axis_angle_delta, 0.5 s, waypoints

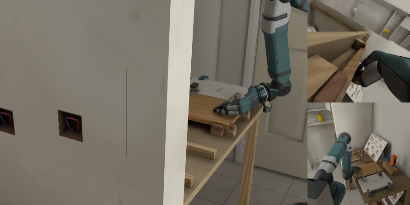R 535 -80 63, 69 -67 -27, 69 72 -2, 9, tips 15 30 124, 15 63 125, 6 45 64. Base. Camera 1493 1289 825, -41 -81 -41, -90 44 2

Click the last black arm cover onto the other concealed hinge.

position: 0.0 0.0 0.0; rotation: -0.16 0.52 -0.84 0.1; gripper: 2.3; thumb: 0.0 -0.9 0.0; index: 0.0 1.0 0.0; middle: 0.0 -0.2 0.4
base: 0.0 0.0 0.0
